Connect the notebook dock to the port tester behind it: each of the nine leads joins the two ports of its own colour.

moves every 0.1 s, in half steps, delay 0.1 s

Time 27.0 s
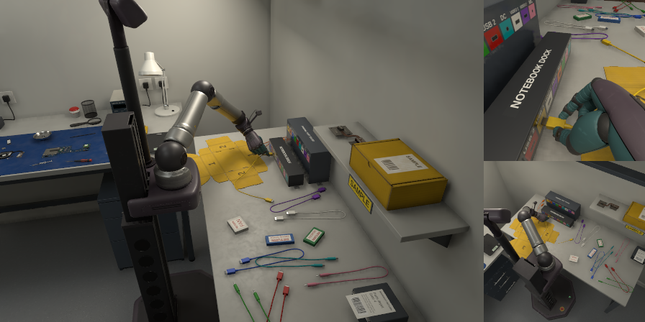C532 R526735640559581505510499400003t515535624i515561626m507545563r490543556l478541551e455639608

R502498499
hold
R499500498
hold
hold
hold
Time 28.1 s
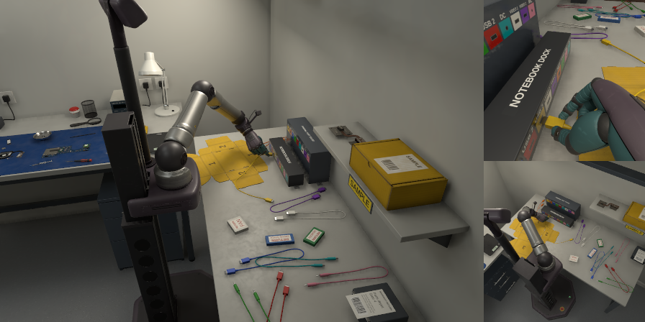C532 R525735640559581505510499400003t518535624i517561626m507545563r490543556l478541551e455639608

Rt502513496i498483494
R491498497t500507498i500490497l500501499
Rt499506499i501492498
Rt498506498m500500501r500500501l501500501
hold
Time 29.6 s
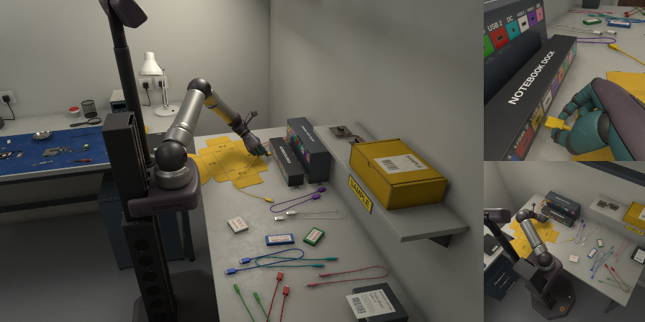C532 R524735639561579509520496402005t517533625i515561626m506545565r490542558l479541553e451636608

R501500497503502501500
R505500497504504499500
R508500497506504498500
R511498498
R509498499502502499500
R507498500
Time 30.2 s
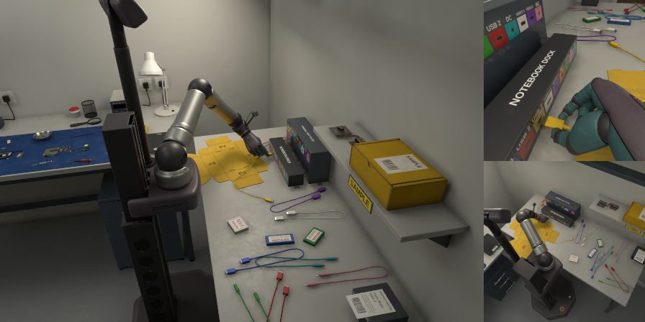C532 R525735639561579509518498402005t517533625i515561626m506545565r490542558l479541553e452636607

R504498499
Ri501492497
Rt501508498i502490497
Rt501509498i502489497m500500499r499501499l500500499
Rt501511497i502488497m500500498
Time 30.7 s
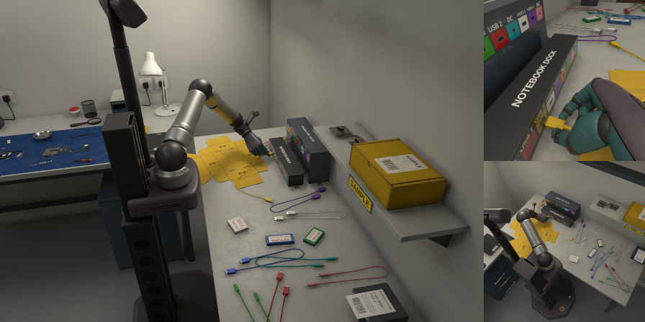C532 R526735639561579509517498402005t516533625i515560625m506545565r490542558l479541553e453637608

Rt502512497i502487496r500501498
Rt503517494i503482493r500500499
Rt504527489i505473487
Rt504533485i506468483
R504498499502502499500i506468483
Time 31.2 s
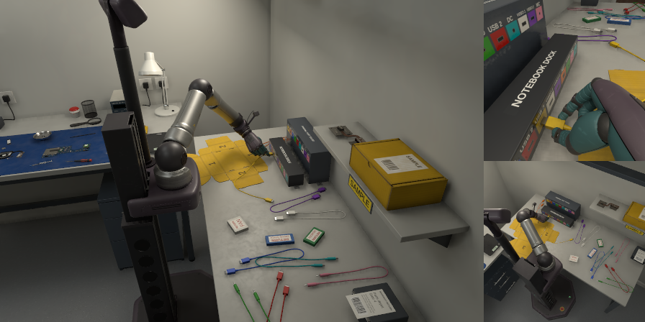C532 R526735639561579509517498402004t516534624i516560626m506545563r490543557l478541552e453637608

hold
R506500501i506468483l500501499
R506500501501504497500
R508502502501504494500
R508502502503504491500
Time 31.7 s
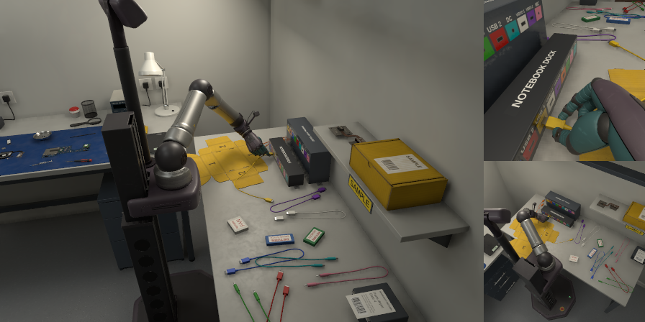C532 R526735639562578509516498401003t515534624i516559625m506545563r490543556l478542551e453637608

R508502502503502486500t506533485m500500499r500501499
R506504501504502485500
R507504500501502484500
R508504502503502486500
hold
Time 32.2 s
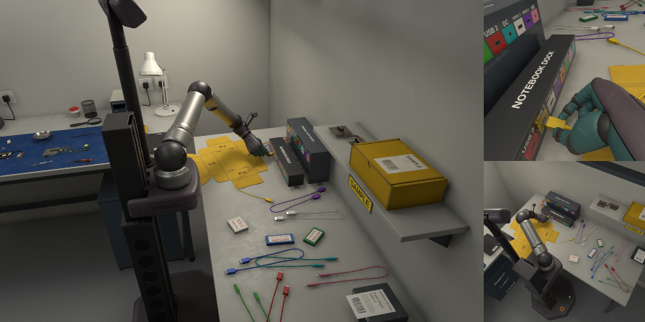C532 R526736640567573508514498401003t515534624i516559625m506545563r490543556l478542551e451640609

hold
hold
hold
R510494500500498510500
R513490501498498521500
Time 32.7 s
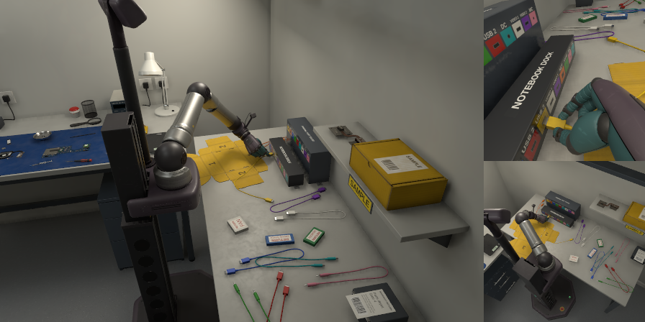C532 R526736640570571508513498401003t515535624i516560625m506545563r490543556l478542551e450641610

R514488500494498531500e538484484
R516486501493500536500e542488481
R516486501494500538500e549490479
R516488501493500536500t508532484e555496477
R516490501496500527500
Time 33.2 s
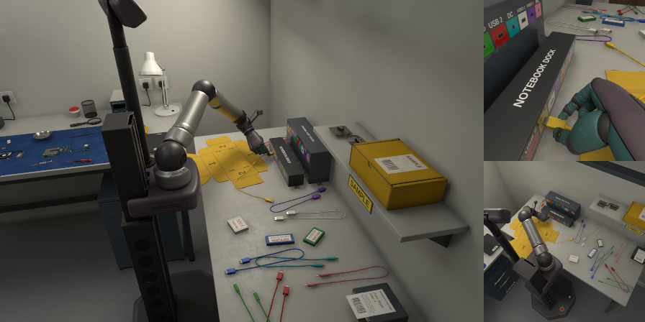C532 R527735640554584505513497401003t514535624i516560625m506545563r490543556l478542551e456638607

hold
hold
hold
hold
R506504498504498488500
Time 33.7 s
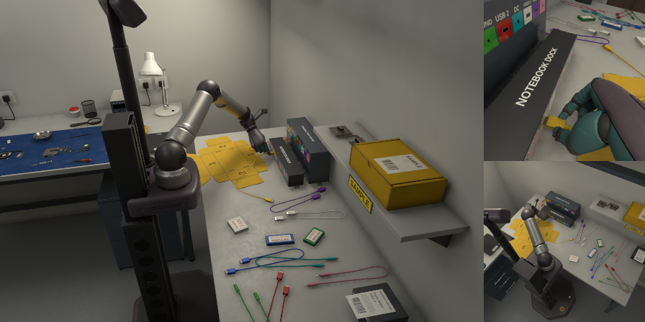C532 R527734640546589504514497401003t516535624i516560626m506545562r490543556l478542551e462637605

R503508498506498477500
R502510499506498467500
R502512499506500462500
R503512498507500461500
R503512498507500461500
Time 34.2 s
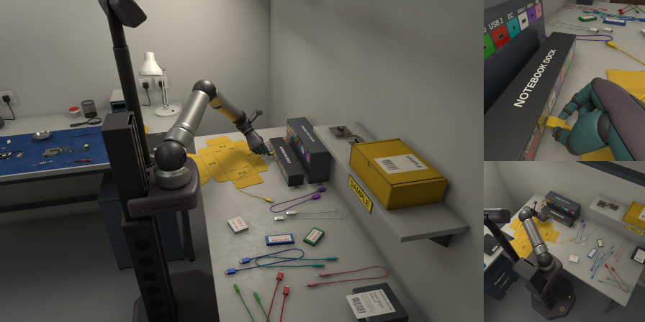C532 R527735640559580506514498401003t516535624i516560626m506545562r490543556l478542551e457638607

hold
R506504498503500483500
hold
hold
hold
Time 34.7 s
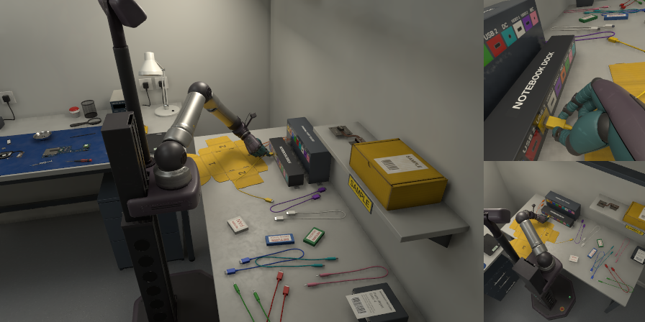C532 R526736640570571508513498401003t516535624i516560626m506545562r490543556l478542551e452641610

hold
R509496499500500510500
R512490499498500521500t507531486i507467483
R514486500495500532500
R516486499493500536500
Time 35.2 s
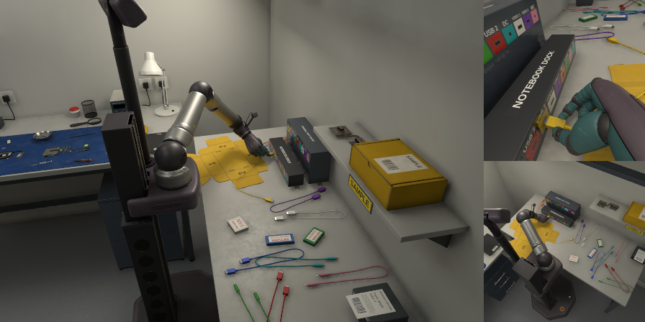C532 R527736640566575507513498401003t516535624i516560625m506545562r490543556l478542551e453640609

R517486500494498538500
R517488500493498536500e542498481
R514490500496500527500
hold
R512496499
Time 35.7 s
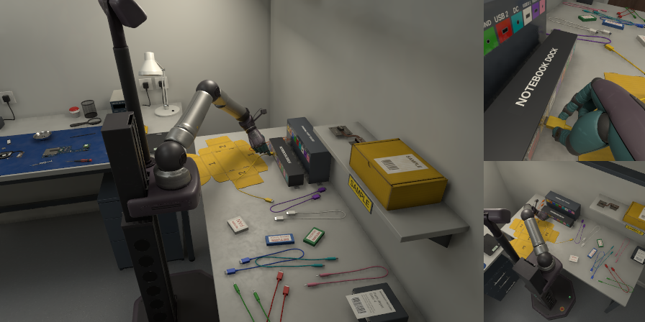C532 R527734640547588504514497401003t516535624i516560625m506545562r490543556l478542551e461637605

hold
hold
hold
R506504498501500487500
R505506497505500475500
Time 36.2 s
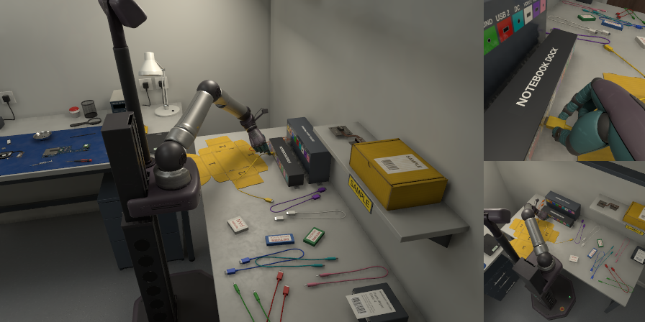C532 R527734640545589504514497401003t516535624i516560625m506545562r490543556l478542551e462637604

R503510498506498467500
R502512496508498463500
R503512498507500461500
R503512498507500461500
hold
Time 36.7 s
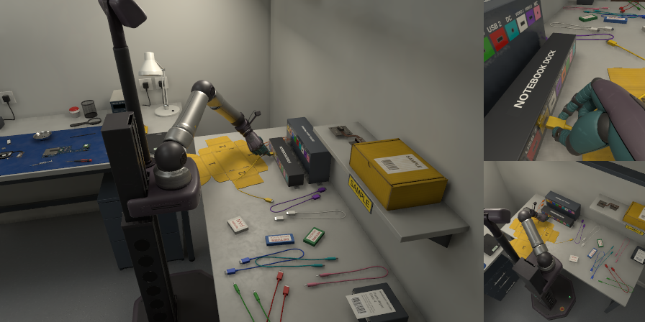C532 R527735640563577507513498401003t516535624i516560625m506545562r490543556l478542551e456638607

R508504497503500483500
hold
hold
hold
hold
R512496499498500508500
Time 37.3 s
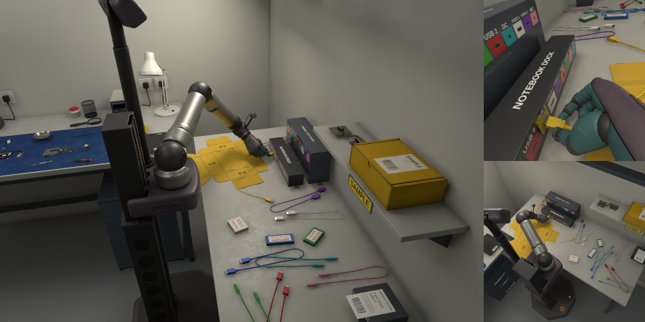C532 R527736640570571508513499401003t516534624i516560625m506545562r490543556l478542551e452641609

R514492500496500522500
R517488500495500532500e536486482
R519486499493500536500e542488481
R519486499493500536500
R520488501495498535500
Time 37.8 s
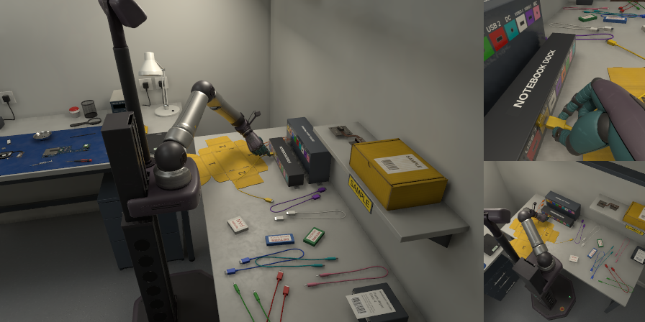C532 R527735640560580506513498401003t516535624i516560625m506545562r490543556l478542551e456639607

R519490499496500527500
R516494499
hold
hold
R512500499
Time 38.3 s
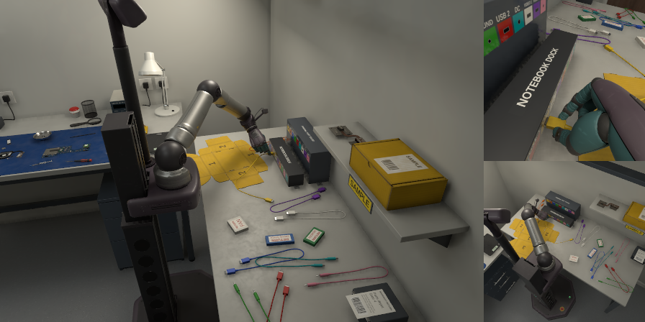C532 R527734640546589504514497401003t515535624i516560625m506545562r490543556l478542551e462637605

hold
R512500499501498497500
R509504499504498488500
R508506497505500475500
R505510497506500467500
R505512497506500462500
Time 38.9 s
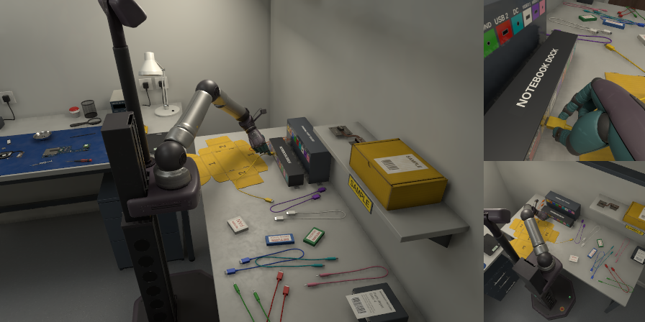C532 R527734640551586505514498401003t515535624i516560625m506545562r490543556l478542551e461637605

R506512498507500461500
R506510498507500461500
Rt509532485
R509504499
R512502499502500492500
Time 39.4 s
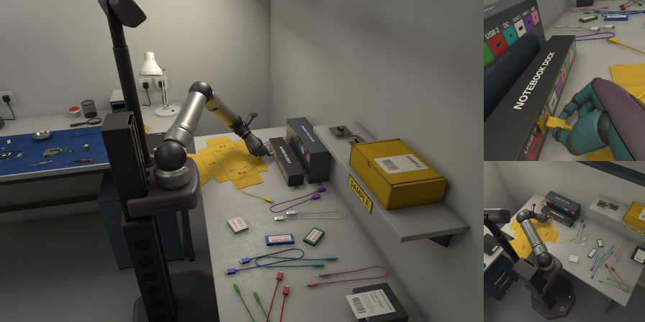C532 R527736640569572508513498401003t516535624i516560625m506545562r490543556l478542551e453640609

hold
hold
hold
R513496498500500510500
R516492499496500522500e525492487
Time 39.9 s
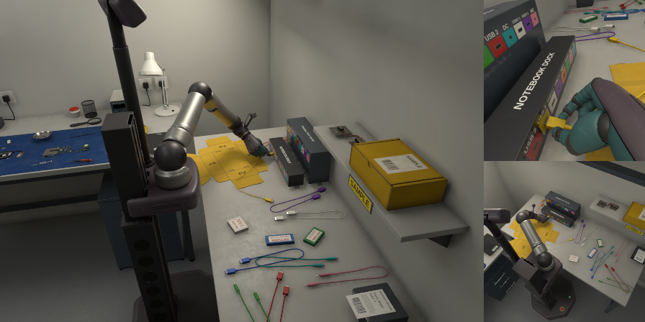C532 R527736640570571508513498401003t516535624i516560625m506545562r490543556l478542551e452641610

R519488499495500532500
R520488498493500536500
R522488500494500538500
R522488500495500535500
R519492499496500527500
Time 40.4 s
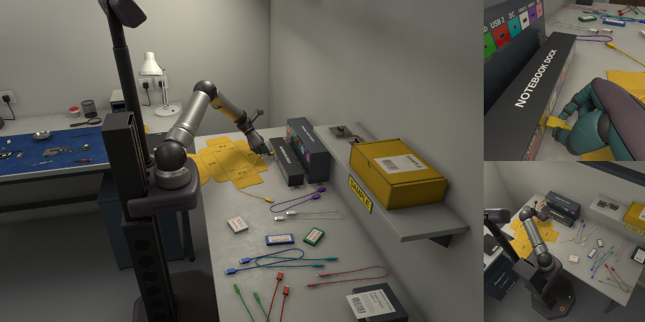C532 R527735640554584505513497401003t516535624i516560625m506545562r490543556l478542551e458638606

hold
hold
hold
hold
R508504497503500483500
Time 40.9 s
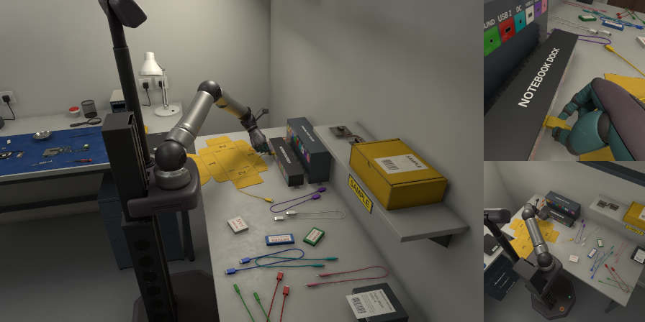C532 R528734640545589504514497401003t516535624i516560625m506545562r490543556l478542551e463638604

R505508497506500469500
R505510497507500457500
R505510497508500456500
R507508495506500467500
hold
